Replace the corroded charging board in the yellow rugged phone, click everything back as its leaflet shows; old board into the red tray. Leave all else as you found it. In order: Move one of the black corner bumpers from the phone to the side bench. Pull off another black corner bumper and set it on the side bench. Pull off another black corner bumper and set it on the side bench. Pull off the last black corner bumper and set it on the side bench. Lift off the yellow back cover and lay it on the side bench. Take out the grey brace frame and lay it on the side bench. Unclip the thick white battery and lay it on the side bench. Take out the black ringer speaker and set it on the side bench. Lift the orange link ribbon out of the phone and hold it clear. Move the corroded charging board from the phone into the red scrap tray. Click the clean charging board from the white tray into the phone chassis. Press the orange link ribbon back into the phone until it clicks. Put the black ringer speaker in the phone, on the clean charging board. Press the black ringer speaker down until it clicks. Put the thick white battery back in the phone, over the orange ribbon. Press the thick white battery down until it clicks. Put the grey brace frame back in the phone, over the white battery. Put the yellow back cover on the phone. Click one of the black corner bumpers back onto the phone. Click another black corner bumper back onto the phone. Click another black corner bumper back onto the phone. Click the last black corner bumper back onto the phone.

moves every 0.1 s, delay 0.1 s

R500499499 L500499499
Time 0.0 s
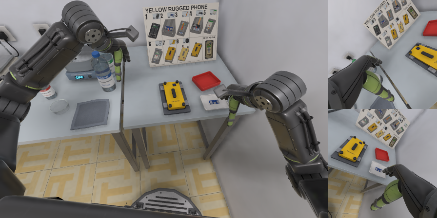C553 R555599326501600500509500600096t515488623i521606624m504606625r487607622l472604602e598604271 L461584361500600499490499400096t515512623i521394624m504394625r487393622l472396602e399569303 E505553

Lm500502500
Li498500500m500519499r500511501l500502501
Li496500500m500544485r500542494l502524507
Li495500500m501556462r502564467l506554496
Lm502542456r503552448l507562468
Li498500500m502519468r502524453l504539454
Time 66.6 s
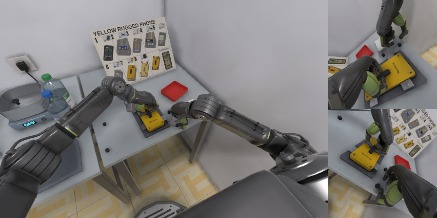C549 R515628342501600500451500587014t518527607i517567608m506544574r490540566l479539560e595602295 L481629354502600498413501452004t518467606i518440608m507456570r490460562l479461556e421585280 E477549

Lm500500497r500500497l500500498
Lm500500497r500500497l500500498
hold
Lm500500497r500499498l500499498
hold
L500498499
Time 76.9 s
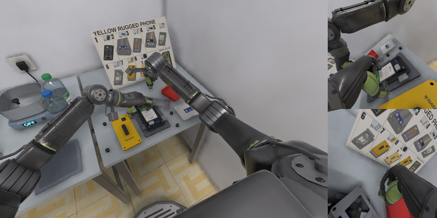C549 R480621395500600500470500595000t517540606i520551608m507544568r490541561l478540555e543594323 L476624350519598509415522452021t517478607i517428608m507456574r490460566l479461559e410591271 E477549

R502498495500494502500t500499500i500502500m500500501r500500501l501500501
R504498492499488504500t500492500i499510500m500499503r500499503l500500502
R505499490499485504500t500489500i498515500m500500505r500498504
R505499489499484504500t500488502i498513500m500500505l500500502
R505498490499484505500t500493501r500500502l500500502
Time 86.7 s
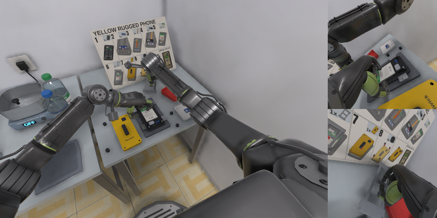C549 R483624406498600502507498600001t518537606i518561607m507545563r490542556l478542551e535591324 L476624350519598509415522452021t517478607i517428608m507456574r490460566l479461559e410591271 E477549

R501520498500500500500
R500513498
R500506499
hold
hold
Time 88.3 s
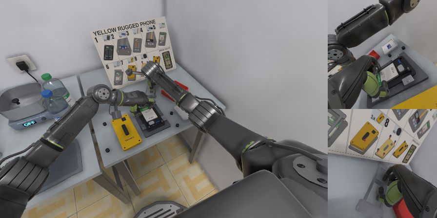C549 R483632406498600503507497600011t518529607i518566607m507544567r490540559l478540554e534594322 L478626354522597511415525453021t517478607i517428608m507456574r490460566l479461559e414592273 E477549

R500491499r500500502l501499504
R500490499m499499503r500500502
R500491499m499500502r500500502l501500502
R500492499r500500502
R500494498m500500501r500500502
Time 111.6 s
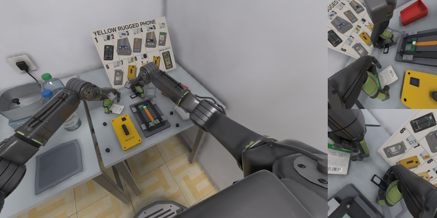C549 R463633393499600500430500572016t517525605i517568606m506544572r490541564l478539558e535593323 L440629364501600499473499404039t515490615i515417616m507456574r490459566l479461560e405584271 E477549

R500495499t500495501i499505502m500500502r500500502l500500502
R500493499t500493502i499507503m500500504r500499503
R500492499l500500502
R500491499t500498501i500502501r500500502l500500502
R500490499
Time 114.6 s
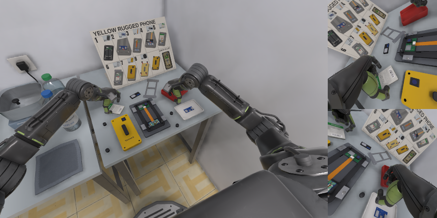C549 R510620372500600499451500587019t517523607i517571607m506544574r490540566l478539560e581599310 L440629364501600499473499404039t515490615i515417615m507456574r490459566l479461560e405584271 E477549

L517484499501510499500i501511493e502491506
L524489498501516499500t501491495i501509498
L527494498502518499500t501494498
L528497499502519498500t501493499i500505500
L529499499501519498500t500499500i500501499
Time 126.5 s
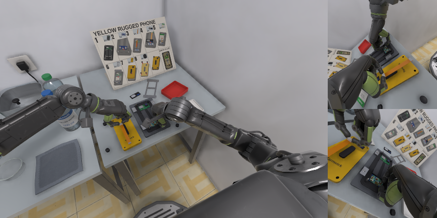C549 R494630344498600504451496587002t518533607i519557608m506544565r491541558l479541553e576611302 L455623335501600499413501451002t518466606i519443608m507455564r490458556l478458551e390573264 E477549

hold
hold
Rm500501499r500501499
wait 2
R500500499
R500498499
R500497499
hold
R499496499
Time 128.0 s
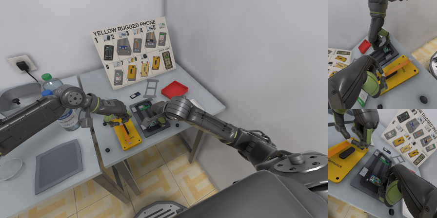C549 R494628344498600504451496587003t518533607i519557608m506545563r490542556l478541551e575610302 L455623335501600499413501451002t518466606i519443608m507455564r490458556l478458551e390573264 E477549

hold
R500498499t502516490i503486490r500501499l500501499
Rt501514492i502487492
R500497499t501513493i502489493
R500496499t500512494i502490494
R500494499t500511494
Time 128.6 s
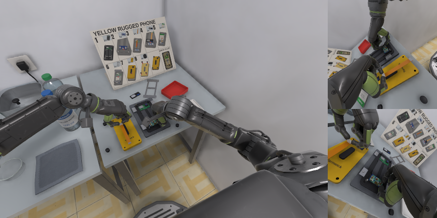C549 R494628344498600504451496587003t518533607i519557608m506545563r490543555l478542551e575610302 L455623335501600499413501451002t518466606i519443608m507455564r490458556l478458551e390573264 E477549

R500493499t500510494i502491494
R499493499i502491495
R499493499i502492495
R500495499t500509495
hold
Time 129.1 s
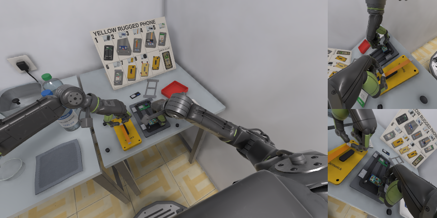C549 R494625344498600504451496587003t518533607i519557608m506545563r490543555l478542550e574610304 L455623335501600499413501451002t518466606i519443608m507455564r490458556l478458551e390573264 E477549

hold
R502494504500501500500
R504490510500503500500
R507491519500504500500
R510495526500506500500
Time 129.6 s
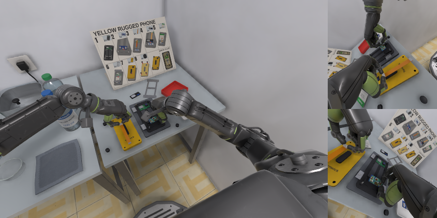C549 R494623346498600504453496588003t518533607i519557608m506545563r490543555l478542550e574609305 L455623335501600499413501451002t518466606i519443608m507455564r490458556l478458551e390573264 E477549

R513497533499508499500
R515499538499509499500
R516499542500509500500
R517499543500510500500
R517499543500510500500
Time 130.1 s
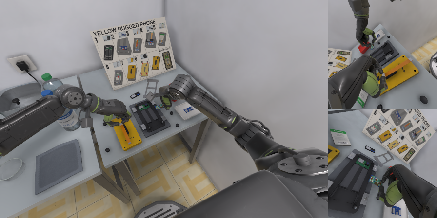C549 R501622365499600502466498594003t518533607i519557608m506545563r490543555l478542550e573605309 L455623335501600499413501451002t518466606i519443608m507455564r490458556l478458551e390573264 E477549

R517499543500510500500
R516499542500510499500
R515499540500509499500
R513499535500508500500
R511500528501507500500
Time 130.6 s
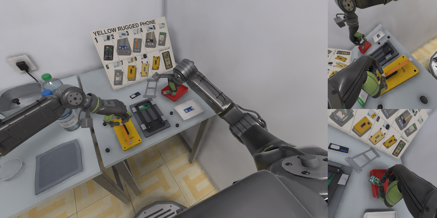C549 R510622388500600500483500599003t518533607i519557608m506545563r490543555l478542550e568600316 L455623335501600499413501451002t518466606i519443608m507455564r490458556l478458551e390573264 E477549

R508503520501504499500
R505504513501503499500
R502503506
hold
hold
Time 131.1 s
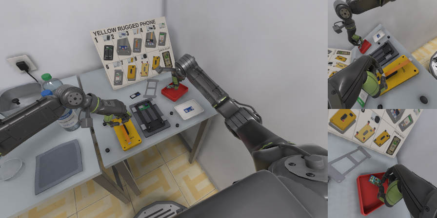C549 R514623399500600501491499600003t518533607i519557608m506545563r490543555l478542550e565598318 L455623335501600499413501451002t518466606i519443608m507455564r490458556l478458551e390573264 E477549

hold
R500503499
R499509499
R499514498499499501500e501502498
R499515498e502502498
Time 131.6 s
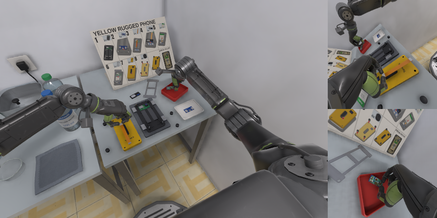C549 R514626399500600501491499600003t518533607i519557608m506545563r490543555l478542550e565599318 L455623335501600499413501451002t518466606i519443608m507455564r490458556l478458551e390573264 E477549

R500512499
R500508498
R500503499
hold
hold
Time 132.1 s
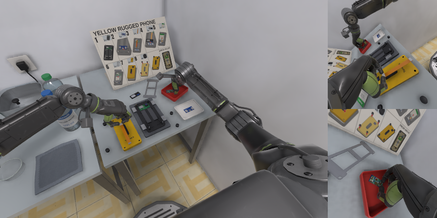C549 R514632399499600500491500600003t517533607i519557608m506545563r490543555l478542550e566600317 L455623335501600499413501451002t518466606i519443608m507455564r490458556l478458551e390573264 E477549

Rt501507496i500494497
Rt500502499i500498499
Rt500499500i500501500
Rt500496500i500503500
Rt500494500i500506500
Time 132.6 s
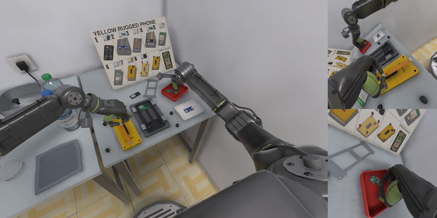C549 R514632399499600500491500600004t518533607i519557608m506545563r490543555l478542550e566600317 L455623335501600499413501451002t518466606i519443608m507455564r490458556l478458551e390573264 E477549

Rt500496500i499507500m500499505r500498504l500498503
Rt500499500m500498507r500499503l501497504
Rm500498507r500498507l500498504
Rm500500506r500499504l501498503
Rm500500505l501498503
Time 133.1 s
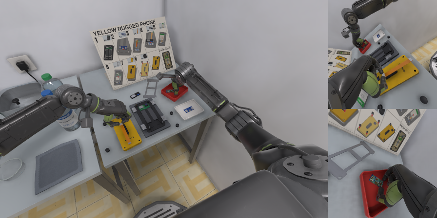C549 R514632399499600500491500600010t518529607i518565608m506543571r490541562l478539555e566600317 L455623335501600499413501451002t518466606i519443608m507455564r490458556l478458551e390573264 E477549

R500497499r500500502l501499503
R500494499r500500502
R500492499r500500502
R499490499t500501499r500500502l500500501
R499487499r500500502l500500501
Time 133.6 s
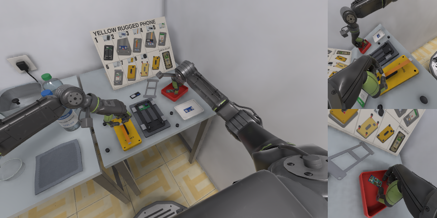C549 R514630399499600500491500600010t518529607i518565608m506543574r490541564l479538558e566599317 L455623335501600499413501451002t518466606i519443608m507455564r490458556l478458551e390573264 E477549

R500485499
R500485499l500501501
R500490499
hold
hold
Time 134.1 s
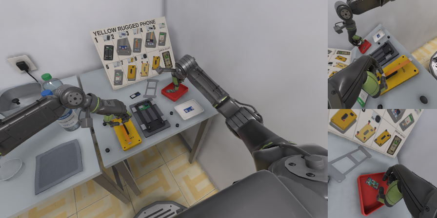C549 R514624399499600500491500600009t518530606i518565608m506543574r490541566l479539559e566597319 L455623335501600499413501451002t518466606i519443608m507455564r490458556l478458551e390573264 E477549

hold
Re490508497
Re480516493
Re475518491
Re474516491
Re472514491
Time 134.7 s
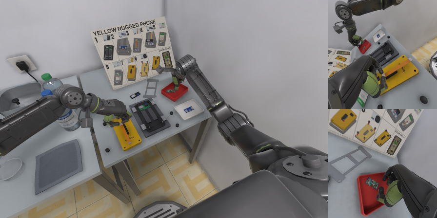C549 R514624399499600500490500600009t518530606i518565608m506543574r490541566l479539559e559603316 L455623335501600499413501451002t518466606i519443608m507455564r490458556l478458551e390573264 E477549

R500500498e471512491
Re470510491
Re474507494
R499499498500500499500
hold
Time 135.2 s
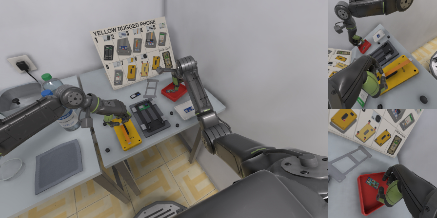C549 R514624399499600500490500600009t518530606i518565608m506543574r490541566l479539559e545609311 L455623335501600499413501451002t518466606i519443608m507455564r490458556l478458551e391573264 E477549

hold
R501498500
hold
R502496496t500501500i500498499
R504493490499498500500t500504499i500496498m500500499r500500499l500500499
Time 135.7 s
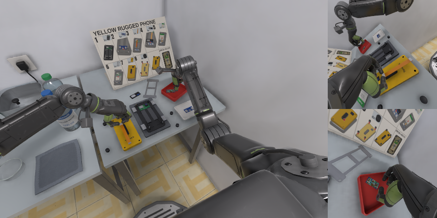C549 R514624399500600500490500600009t518530606i518565608m506543574r490541566l479539559e544609311 L455623335501600499413501451002t518466606i519443608m507455564r490458556l478458551e390573264 E477549

R508492483498495500500t500501500i500498499m500500501r500499500l501500500
R512494475498492499500t500503499i500497499m500500499r500500499l500500499
R516496467497490499500t500501501i500499501m500500501r500500501l500500501
R520497460496488499500t500501500i500498500m500500499r499500500l500500501
R521498457495486499500t500500501i500500501m500500501r500500501
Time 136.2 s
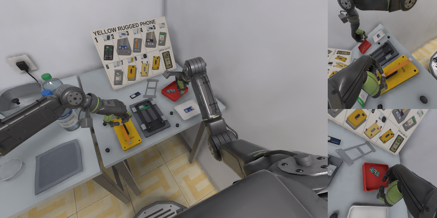C549 R520621386501600497478503597004t518533606i518561607m506543574r490540566l479539559e551613307 L455623335501600499413501451002t518466606i519443608m507455564r490458556l478458551e390573264 E477549

R521499456495485499500t500501499i500498499m500501500r500500499l500500499
R519502459495486499500t500500501i500500501m500500501r500500501l501500500
R517506465495488499500r500500501
R512510474496492499500t500499501r500500501
R506513485
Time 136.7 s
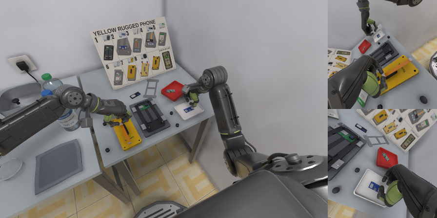C549 R530623366505599490455511589004t518533607i518561608m506543574r490540567l479539560e563619296 L455623335501600499413501451002t518466606i519443608m507455564r490458556l478458551e390573264 E477549

R503511493499499500500
R501505497
hold
hold
R500505498500503500500
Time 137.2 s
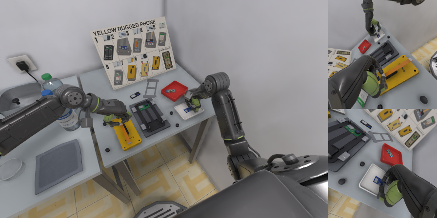C549 R531627363506599489453512588004t518533607i518561608m506543574r490540567l479539560e566621291 L455623335501600499413501451002t518466606i519443608m507455564r490458556l478458551e390573264 E477549

R501510497501505500500
R500511497501505500500
R500508498
R500505499
hold
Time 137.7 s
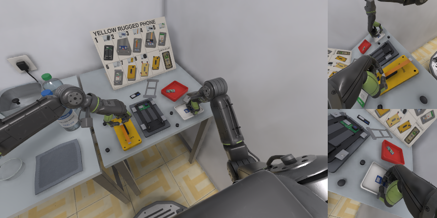C549 R531632363504599490459511590004t518533607i518560607m506543574r490540567l479539560e565623288 L455623335501600499413501451002t518466606i519443608m507455564r490458556l478458551e390573264 E477549

R500502499499500499500
Ri499502501
hold
Ri499503502
hold
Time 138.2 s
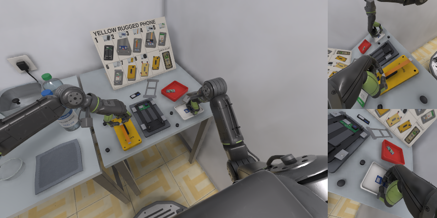C549 R531632363505599490459511590004t518533607i518560606m506543574r490540567l479539560e565623288 L455623335501600499413501451002t518466606i519443608m507455564r490458556l478458551e390573264 E477549

R499501500i499503503
R498501502
R498501503i499504503
R498501504
R498502504i499504503
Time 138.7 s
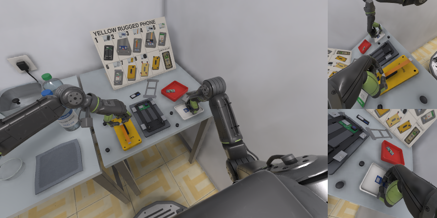C549 R531632364505599490459511590004t518533607i518560607m506543574r490540567l479539560e565622289 L455623335501600499413501451002t518466606i519443608m507455564r490458556l478458551e390573265 E477549

R498502503
R498502501i499504503
R499502500501500501500
R500502499504500502500
R501502498507500503500i499504503
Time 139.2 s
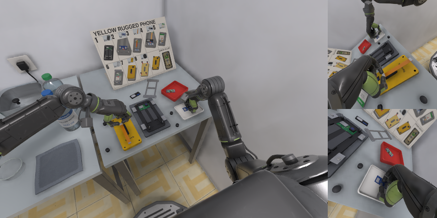C549 R530632366504600492459509591004t518533607i518561608m506543574r490540567l479539560e564622290 L455623335501600499413501451002t518466606i519443608m507455564r490458556l478458551e390573265 E477549

R501502498509500503500i499504502
R501502498507500503500
hold
R500501499501500500500
hold
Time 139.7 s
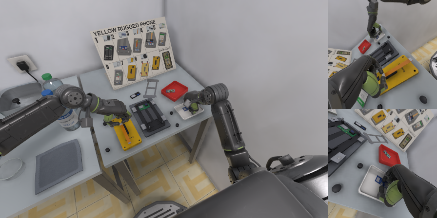C549 R530632366499600503459497591005t518533607i518562608m506543574r490540567l479539560e566624284 L455623335501600499413501451002t518466606i519443608m507455564r490458556l478458551e390573265 E477549

hold
Rt500505500i500496501
Ri501495500
Ri501494500
Rt500499500i501494500
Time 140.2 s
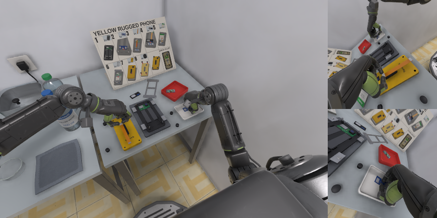C549 R530632366499600503459497591000t518536607i518559608m506543574r490540567l479539560e566624283 L455623335501600499413501451002t518466606i519443608m507455564r490458556l478458551e390573264 E477549

Rt500496500i501495500
R500501499i500497500
Rt500501499i500499499m500500499r500500499l500500499
Rt500504498i500498498m500500497r500500497l500500498
Rl500500497
Ri500497499m500500497r500500497
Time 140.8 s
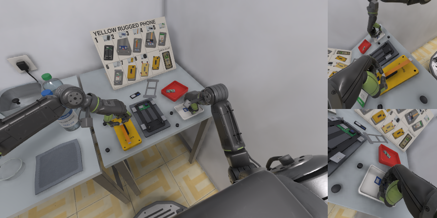C549 R530632366499600503459497591000t518534606i519554607m507543573r490540566l479539559e566625283 L455623335501600499413501451002t518466606i519443608m507455564r490458556l478458551e390573264 E477549

Rt500504499m500500497r500500497l500500497
Rt501505498i501496498m500500497r500500497
Rt501506498i501495498m500500497r500500497l500500498
Rt501507497i501494497m500500497r500500497l500501498
R500500499
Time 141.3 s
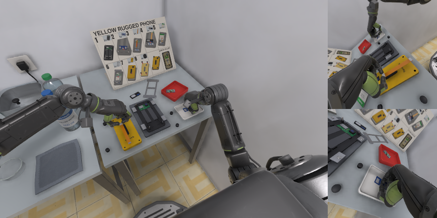C549 R530632366499600503459497591000t518535606i519554607m507543569r490540561l479539555e566625283 L455623335501600499413501451002t518466606i519443608m507455564r490458556l478458551e390573264 E477549

R500499499m500500497r500501497l501501498
R500497499
R500495499m500501497l500501498
R499489499e496499505
R497482498i501494497r499501499
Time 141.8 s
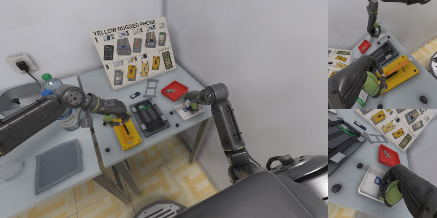C549 R530631366499600503459497591000t518535606i519553607m507544564r491541557l479541552e566624283 L455623335501600499413501451002t518466606i519443608m507455564r490458556l478458551e390573264 E477549

R489478493
R480478488
R469484482m500501499r500502499l500501499
R461492476
R456497473
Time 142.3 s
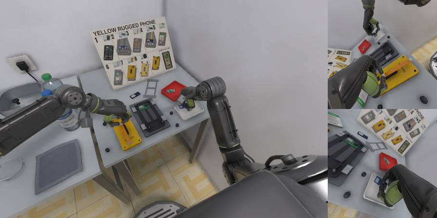C549 R522622361499600503459497591000t518535607i519553608m507545563r490542556l478541551e560624287 L455623335501600499413501451002t518466606i519443608m507455564r490458556l478458551e390573264 E477549

R455498473e485503498
R456498474e488501501
R459499475e492499505
R463501478500500501500e494498505
R470505482e499498505
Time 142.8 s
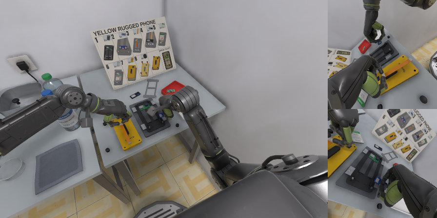C549 R499622347500600503459497591000t518535607i519553608m507545562r490543556l478542550e552625287 L455623335501600499413501451002t518466606i519443608m507455564r490458556l478458551e391573264 E477549

R481509487e502499501
R491511493e503502497
R496508496500500500500
hold
hold
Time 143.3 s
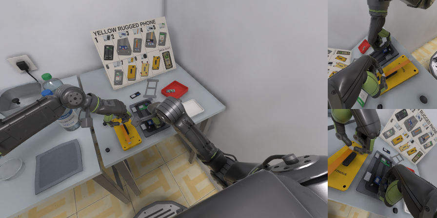C549 R489626341500600503459497591000t518535607i519553608m507545562r490543556l478542550e553625287 L455623335501600499413501451002t518466606i519443608m507455564r490458556l478458551e391573264 E477549

R501499500
hold
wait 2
R501499500
hold
hold
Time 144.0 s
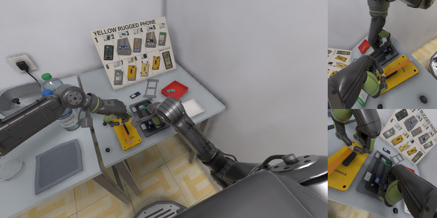C549 R490627342499600503459497591000t518535607i519553608m507545562r490543556l478542550e553625287 L455623335501600499413501451002t518466606i519443608m507455564r490458556l478458551e391573264 E477549

R501499499
hold
R501499499500498500500
R502499500500494499500
R502500501500490499500
R502500502500489499500
R502500502499491499500
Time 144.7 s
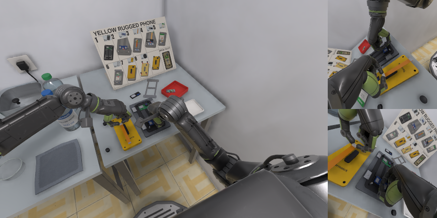C549 R490627342500600503450498587000t518535607i519553608m507545562r490543556l478542550e555624288 L455623335501600499413501451002t518466606i519443608m507455564r490458556l478458551e391573264 E477549

hold
hold
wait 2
R500500498
R500501497500499501500
R500502497
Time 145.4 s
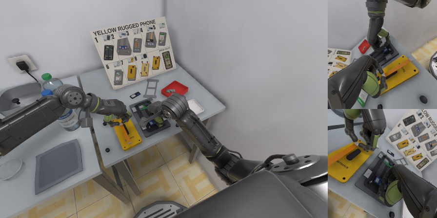C549 R491627342501600502445499584000t518535607i519553608m507545562r490543556l478542550e557624289 L455623335501600499413501451002t518466606i519443608m507455564r490458556l478458551e391573264 E477549

R500503498
R500503499
R500503499
Rt499506497i501493496
hold
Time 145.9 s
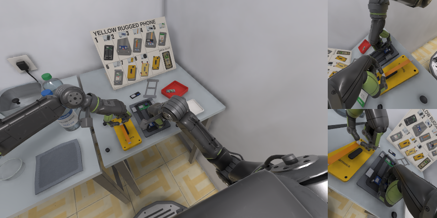C549 R490629342500600502444499583000t518535606i519553608m507545562r490543556l478542550e558624288 L455623335501600499413501451002t518466606i519443608m507455564r490458556l478458551e390573264 E477549

hold
R500501500496500496500t500508496i502492494m500500501l500499501
R500503500492500494500t501514493i503487491m500499502r500499501
R500505499493500495500t502518490i504484488m500499501
R500506499t502519489
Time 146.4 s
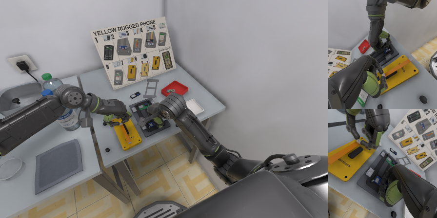C549 R491629342505600497445506583000t517535606i520553607m507545563r490543556l478541551e555623291 L455623335501600499413501451002t518466606i519443608m507455564r490458556l478458551e390573265 E477549

R501508498r500501499
R501510498m500501499
hold
R501510498
hold
